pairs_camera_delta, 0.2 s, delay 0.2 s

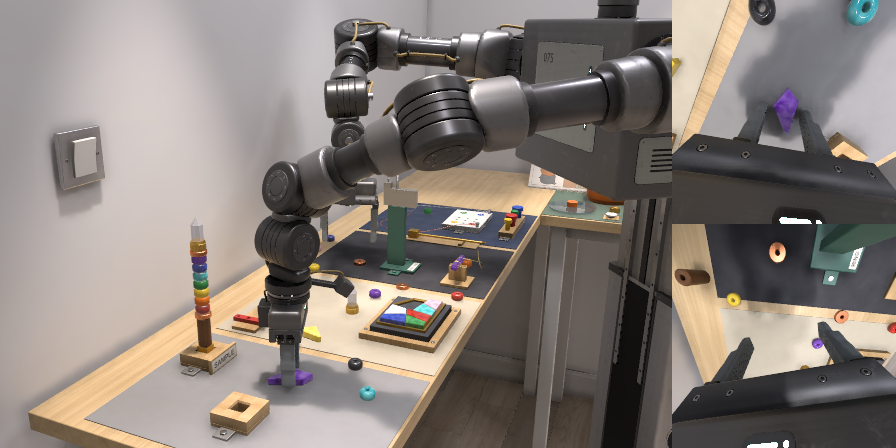R 28 24 1410, 1 95 30, 99 2 -11, 90. L -70 225 1040, 0 96 29, -5 29 -95, 46. Base. Camera 542, -1 -96 -29

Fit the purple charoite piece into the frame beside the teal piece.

R: position x=+0 y=+0 z=+0 | L: position x=+0 y=+0 z=+1 rotation rx=+0.0 ry=-0.2 rz=-0.1 grip=-22
